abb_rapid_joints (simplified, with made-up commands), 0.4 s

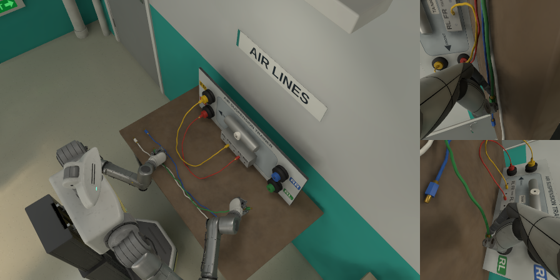R joints 12 51 -31 120 26 -48 -29, 613 -304 878, 61 -29 -74, 39 92 -5, 1, tips 17 39 135, 17 63 137, 7 49 67, -11 47 60. L joints 2 30 -56 111 -47 -92 26, 448 280 791, 19 83 -53, -98 22 0, 12, tips 15 -30 134, 16 -70 135, 7 -47 80, -11 -43 71. Torso joints 760. Base. Camera 131 -603 2493, 31 39 -87, 80 -61 1
T_ROB_R: MoveAbsJ [11.7,51.4,-31.4,119.8,26.4,-48.1,-29.0], v10, fine, tool0;
T_ROB_R: g_MoveTo 1.2;
T_ROB_R: Set_thumb [16.5,38.7,135.1];
T_ROB_R: Set_index [17.1,62.9,137.4];
T_ROB_R: Set_middle [7.1,49.3,67.5];
T_ROB_R: Set_ring [-10.9,47.3,59.8];
T_ROB_L: MoveAbsJ [1.8,30.1,-55.9,111.2,-46.8,-92.4,25.8], v10, fine, tool0;
T_ROB_L: g_MoveTo 12.4;
T_ROB_L: Set_thumb [15.1,-29.8,134.3];
T_ROB_L: Set_index [16.2,-70.0,135.4];
T_ROB_L: Set_middle [7.1,-46.9,80.0];
T_ROB_L: Set_ring [-10.8,-43.2,71.2];
Set_torso [760.1];
Set_base [0.0,0.0,0.0];

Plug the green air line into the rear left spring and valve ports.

T_ROB_R: MoveAbsJ [12.1,51.2,-31.6,119.5,26.6,-48.3,-29.0], v10, fine, tool0;
T_ROB_R: g_MoveTo 0.0;
T_ROB_R: Set_thumb [26.5,61.6,127.1];
T_ROB_R: Set_index [21.2,38.0,128.4];
T_ROB_R: Set_middle [7.1,49.2,67.5];
T_ROB_R: Set_ring [-10.9,46.9,59.0];
T_ROB_L: MoveAbsJ [1.6,29.9,-55.9,108.9,-46.7,-90.9,27.3], v30, fine, tool0;
T_ROB_L: g_MoveTo 0.0;
T_ROB_L: Set_thumb [16.1,-36.3,134.6];
T_ROB_L: Set_index [17.2,-62.3,135.8];
T_ROB_L: Set_middle [7.0,-47.0,79.6];
T_ROB_L: Set_ring [-11.0,-43.3,71.0];
